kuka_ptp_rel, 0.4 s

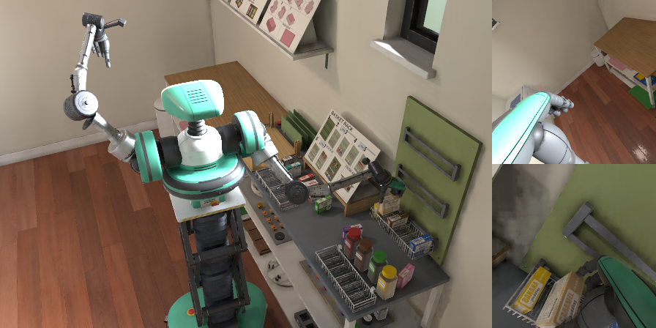R joints -45 17 107 79 47 -67 -12, -227 -761 229, 0 -3 -100, 6 -100 3, 57, tips 15 -1 125, 15 96 126, 7 45 63, -10 42 56, -22 42 51. L joints -6 141 48 74 125 -92 23, 393 267 793, 0 0 -100, -100 0 0, 96, tips 15 12 123, 21 -106 124, 4 -106 125, -13 -107 122, -28 -104 102. Torso joints 435. Base. Camera -1457 252 1543, 77 -23 -60, -32 -95 -4

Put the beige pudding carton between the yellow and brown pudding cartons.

R: PTP_REL {A1 0.03, A2 2.49, A3 -1.07, A4 -3.91, A5 -0.78, A6 1.28, A7 -0.30}
R: GRIP(41.4)
L: PTP_REL {A1 -0.07, A2 0.19, A3 0.05, A4 -0.06, A5 0.05, A6 0.02, A7 0.09}
